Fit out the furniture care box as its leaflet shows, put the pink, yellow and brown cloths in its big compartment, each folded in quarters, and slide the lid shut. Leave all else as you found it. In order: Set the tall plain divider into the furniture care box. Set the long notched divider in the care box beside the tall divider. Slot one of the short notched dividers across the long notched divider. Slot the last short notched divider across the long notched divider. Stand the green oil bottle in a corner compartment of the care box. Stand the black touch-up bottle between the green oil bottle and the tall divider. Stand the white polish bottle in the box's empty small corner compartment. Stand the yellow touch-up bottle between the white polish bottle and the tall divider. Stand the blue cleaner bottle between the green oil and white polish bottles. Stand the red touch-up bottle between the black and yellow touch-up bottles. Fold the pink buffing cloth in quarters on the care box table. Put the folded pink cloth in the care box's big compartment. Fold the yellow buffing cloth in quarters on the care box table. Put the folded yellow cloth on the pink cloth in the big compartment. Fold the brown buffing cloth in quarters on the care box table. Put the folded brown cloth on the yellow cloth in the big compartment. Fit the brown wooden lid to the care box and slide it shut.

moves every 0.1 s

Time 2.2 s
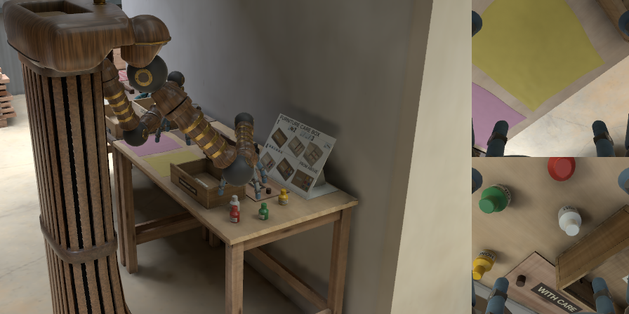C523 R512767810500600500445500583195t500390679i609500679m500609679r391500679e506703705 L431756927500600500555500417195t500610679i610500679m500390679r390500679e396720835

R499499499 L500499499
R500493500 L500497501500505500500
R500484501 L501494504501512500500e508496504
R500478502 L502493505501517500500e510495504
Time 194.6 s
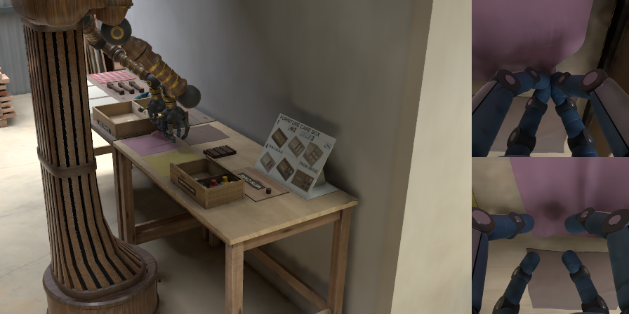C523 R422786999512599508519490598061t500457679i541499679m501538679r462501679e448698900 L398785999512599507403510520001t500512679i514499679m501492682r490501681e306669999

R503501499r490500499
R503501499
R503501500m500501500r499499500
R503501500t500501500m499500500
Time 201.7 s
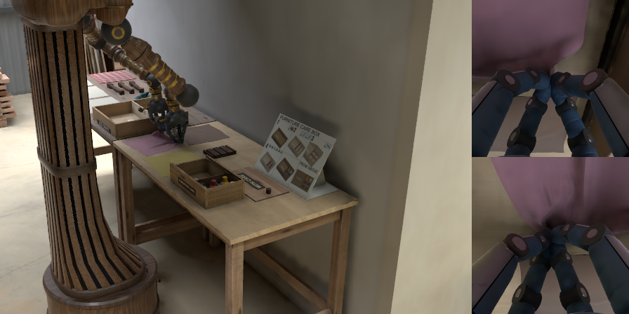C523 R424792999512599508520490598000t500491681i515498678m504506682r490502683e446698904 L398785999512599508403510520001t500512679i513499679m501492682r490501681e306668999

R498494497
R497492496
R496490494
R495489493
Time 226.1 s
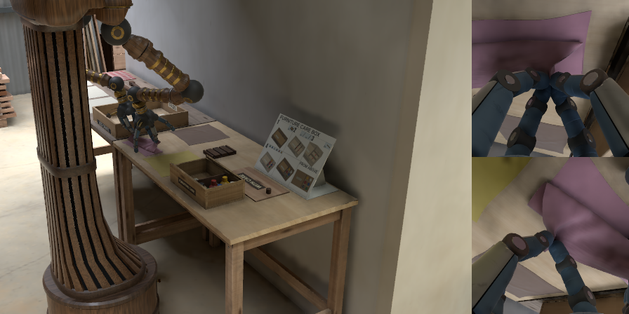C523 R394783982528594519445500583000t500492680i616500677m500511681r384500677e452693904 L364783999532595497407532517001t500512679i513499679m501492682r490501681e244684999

R499499498
hold
hold
R507488504498500502500 L508489504e513489523
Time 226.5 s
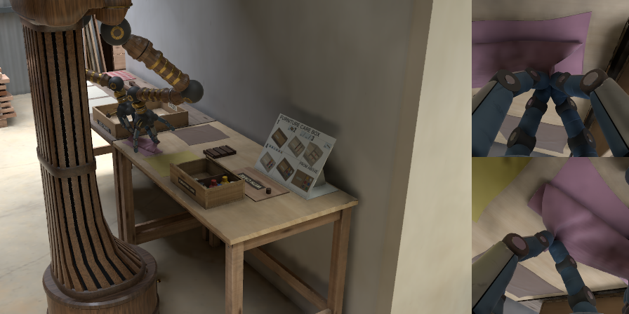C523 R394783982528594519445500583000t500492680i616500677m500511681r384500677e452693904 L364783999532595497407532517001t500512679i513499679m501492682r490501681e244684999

R514476509497500505500 L516477510499500501500e529477546
R518471512496499506500 L521472514498501503500e535473550
R518473512496499506500 L523473514e530481536
R519478513497500505500 L522478514499500501500e523490522
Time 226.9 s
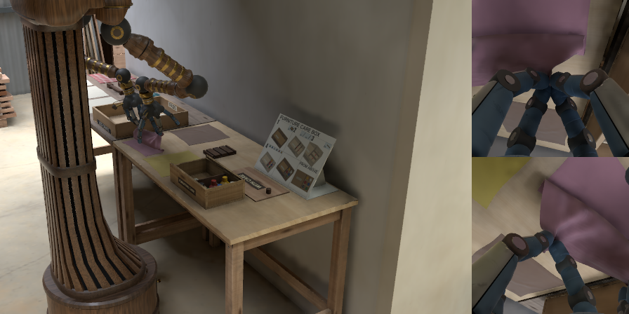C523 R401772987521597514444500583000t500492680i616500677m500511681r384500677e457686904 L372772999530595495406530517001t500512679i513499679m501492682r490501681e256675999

R520484513497500504500 L520485514e518496514
R522487514498500503500 L519488514
R520490514498500503500 L518490513
R510500506499500502500 L510499506
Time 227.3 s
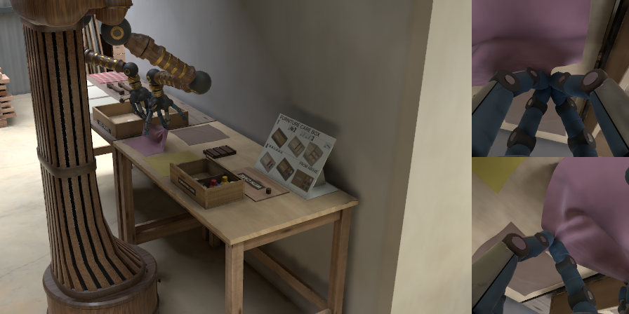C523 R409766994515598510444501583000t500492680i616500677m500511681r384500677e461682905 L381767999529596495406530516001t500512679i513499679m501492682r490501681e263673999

R499510498 L500509499
R494514494 L495512495
R493512493e497504500 L494511494
R495508495 L496507496
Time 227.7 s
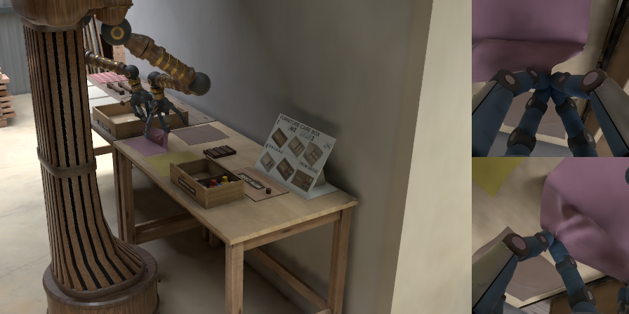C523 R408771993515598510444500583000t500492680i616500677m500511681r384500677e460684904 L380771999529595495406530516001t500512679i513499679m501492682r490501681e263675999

hold
R500500499 L500500499
hold
hold
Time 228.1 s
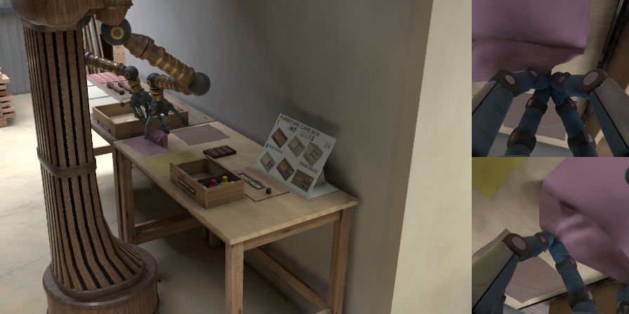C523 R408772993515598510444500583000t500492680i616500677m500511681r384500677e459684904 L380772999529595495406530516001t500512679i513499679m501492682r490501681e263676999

hold
hold
hold
hold
R494504494 L492503493
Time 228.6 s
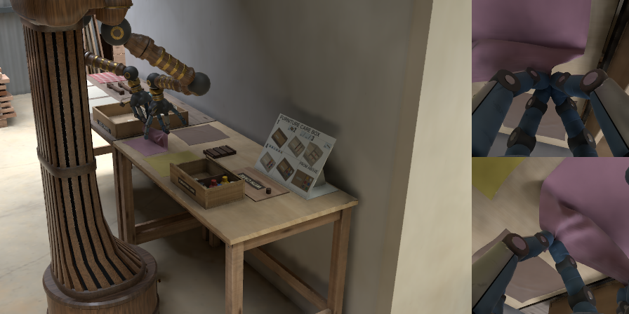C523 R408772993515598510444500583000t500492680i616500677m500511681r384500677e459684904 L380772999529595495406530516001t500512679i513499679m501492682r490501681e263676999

R488508490 L484507487
R485510488 L480509485
R485510488 L480510485
R485512488500500501500 L483512487499501502500
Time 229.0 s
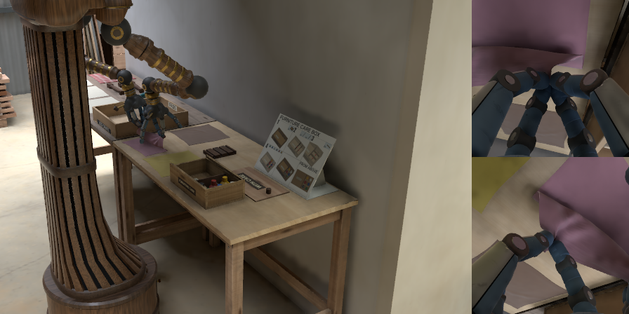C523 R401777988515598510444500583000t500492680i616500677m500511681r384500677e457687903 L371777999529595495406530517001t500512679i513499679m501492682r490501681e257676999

R486515488499500502500 L487514489498501504500
R488516490 L489515490498501505500
R487516490499500502500 L488516490498501505500
R487515489499501502500 L487515490497502504500
